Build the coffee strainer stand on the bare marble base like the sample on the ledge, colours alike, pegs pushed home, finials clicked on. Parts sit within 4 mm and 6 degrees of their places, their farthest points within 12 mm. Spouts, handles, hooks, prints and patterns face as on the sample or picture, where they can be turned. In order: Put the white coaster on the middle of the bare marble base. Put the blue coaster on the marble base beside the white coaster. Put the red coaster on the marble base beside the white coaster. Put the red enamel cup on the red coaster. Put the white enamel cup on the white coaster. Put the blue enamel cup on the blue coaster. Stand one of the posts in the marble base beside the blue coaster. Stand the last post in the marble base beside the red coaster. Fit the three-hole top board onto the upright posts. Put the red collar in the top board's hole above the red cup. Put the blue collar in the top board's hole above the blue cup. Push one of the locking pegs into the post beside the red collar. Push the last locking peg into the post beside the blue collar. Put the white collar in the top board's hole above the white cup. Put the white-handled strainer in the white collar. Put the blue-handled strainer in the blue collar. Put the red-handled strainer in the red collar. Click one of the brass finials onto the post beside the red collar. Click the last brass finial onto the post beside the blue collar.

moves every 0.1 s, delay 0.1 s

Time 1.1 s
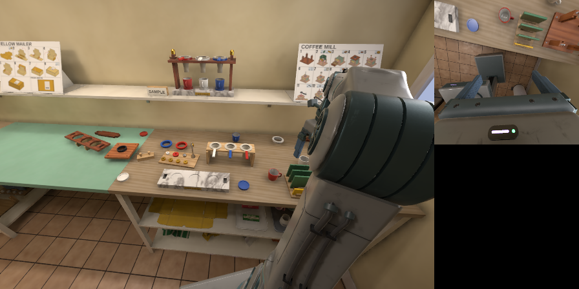C537 R587591360500600500598500520110e544525284 E488537

hold
B500500504
B500500514
B500500529
R499500500 B500500543
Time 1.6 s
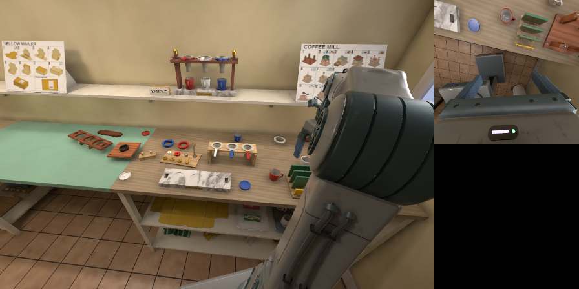C537 R587591360500600500598500520110e544525284 E488537

B500500555
R499500501 B500500564
B500500571
B500500575
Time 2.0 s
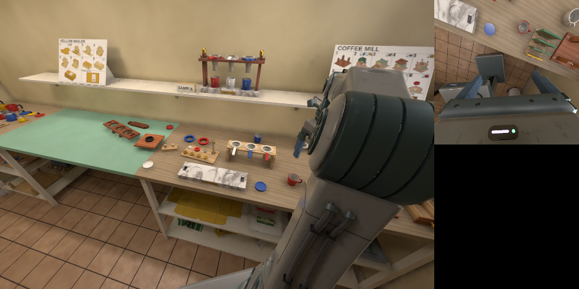C537 R587591361500600500598500520110e544525284 E488537

B500500577
B500500576
B500500573
B500500566
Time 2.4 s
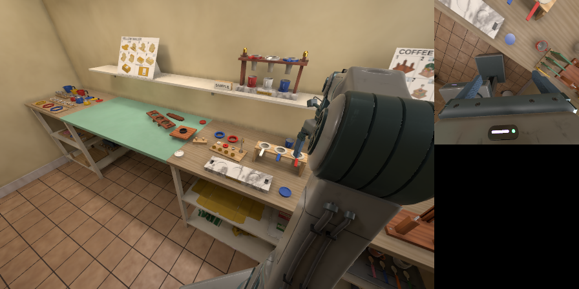C537 R587591361500600500598500520110e544525284 E488537

B500500557
B500500546
B500500533
B500500519
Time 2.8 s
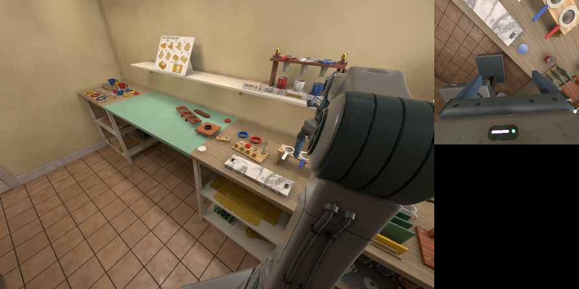C537 R587591361500600500598500520110e544525284 E488537

R501500499 B501500507
B506500504
B514500510
B524500519
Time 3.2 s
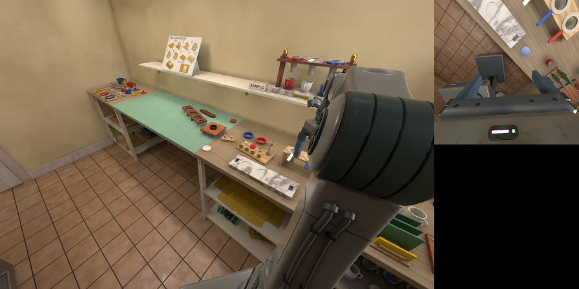C537 R587591360500600501598500520110e544525285 E488537

B533501527
B540501533
R499500501 B547502538
B553502543
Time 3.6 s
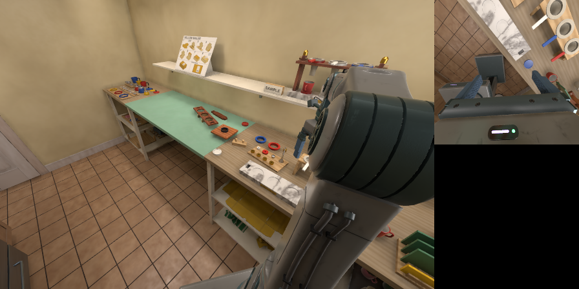C537 R587591360500600500598500520110e544525285 E488537

B559503547
B564503550
B567503553
R499500501 B569504555
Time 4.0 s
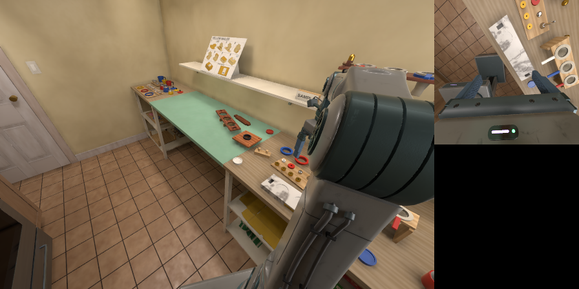C537 R587591360500600500598500520110e545525281 E488537

B571504557
B572504556
B571504555
B570504555
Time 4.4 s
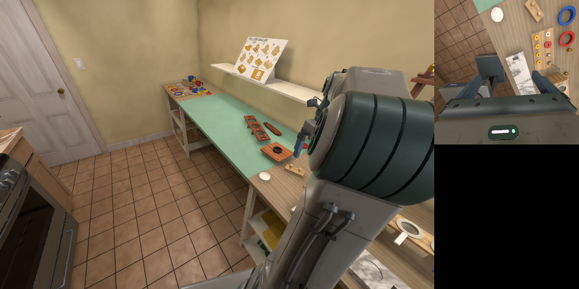C537 R587591360500600500598500520110e545525280 E488537

B567504552
B563503548
B557503544
B552502540
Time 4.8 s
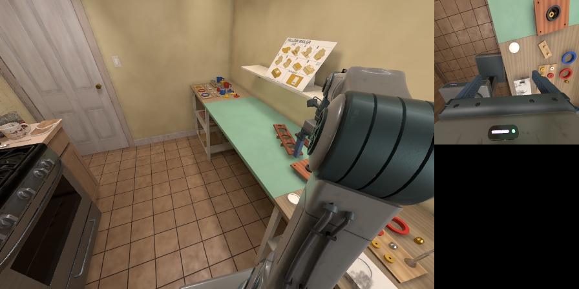C537 R587591360500600500598500520110e544525284 E488537

B545502536
B538502530
B530501524
R501499498 B522501515
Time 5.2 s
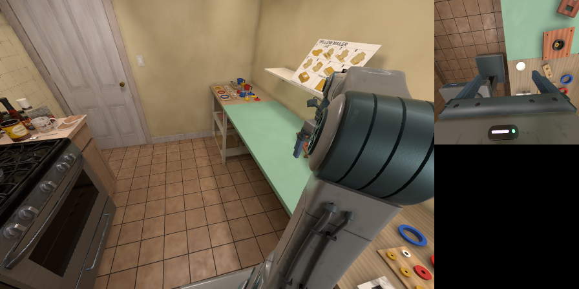C537 R587591360500600500598500520110e545525282 E488537

B514501509
hold
hold
R501500499
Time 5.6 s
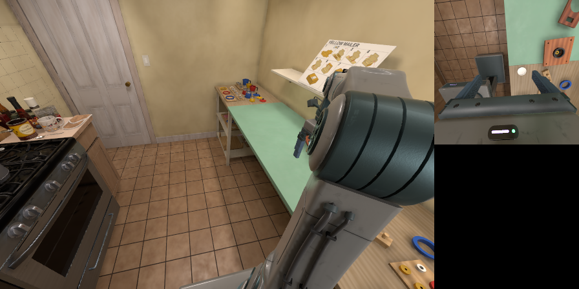C537 R587591360500600500598500520110e544525284 E488537

hold
hold
hold
hold
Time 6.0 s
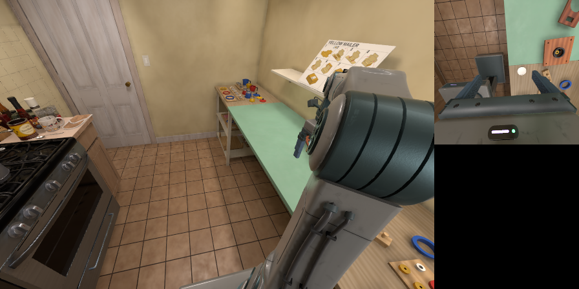C537 R587591360500600500598500520110e544525284 E488537

hold
hold
hold
B500500500 E498500
E483502
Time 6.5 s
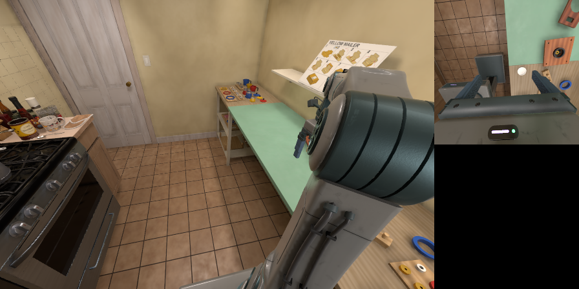C537 R587591360500600500598500520110e544525284 E488537

E456506
E422510
E390514
E366517
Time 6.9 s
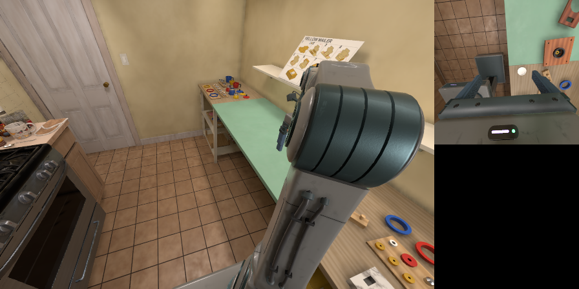C538 R567591371500600500594500534110e536524290 E480538

E351520
E348520
E356519
E376516
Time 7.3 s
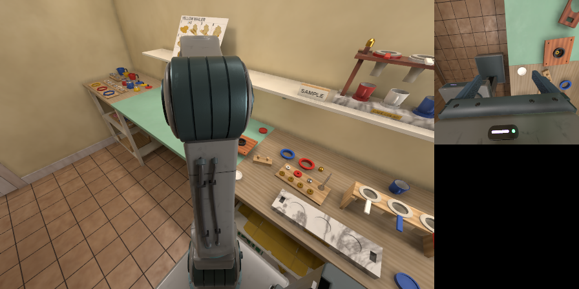C543 R464589380500600500552500585110e491522297 E441543

E404512
E440508
hold
hold
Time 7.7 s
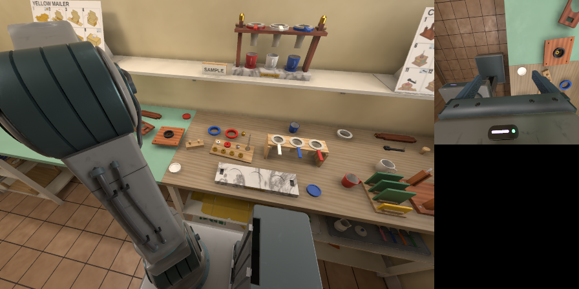C546 R409588354500600500515500599110e466521287 E418546

hold
hold
hold
hold
R499501490
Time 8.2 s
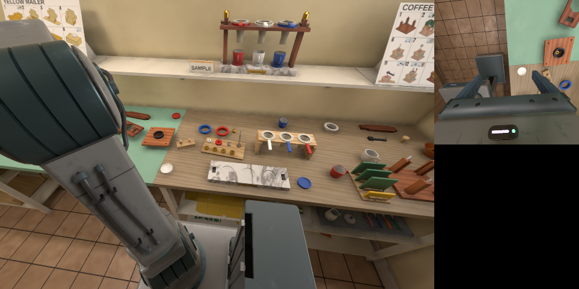C546 R406588352500600500513500599110e464521286 E417546

R500504482500502500468
R506514483500508500500
R514526492500514500500
R520535504500517500500
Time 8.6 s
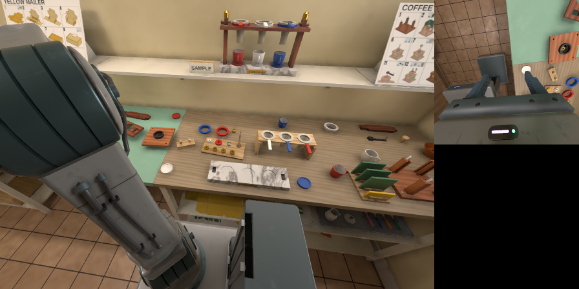C546 R408592346500600500520500598078e466521283 E417546

R523537514500519500500
R524538518500520500500
R524538519500520500500
R524538518500520500500
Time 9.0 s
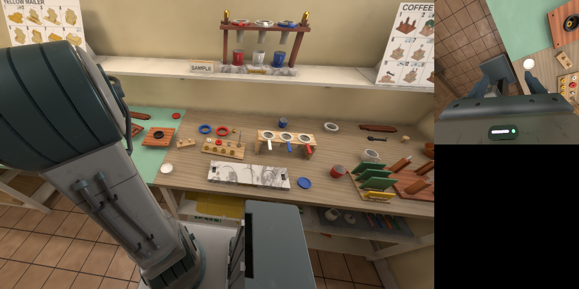C546 R419610353500600500550500586078e466521285 E417546

R524538519500520500500
R524538519500519500500
R524538519500519500500
R524537518500520500500
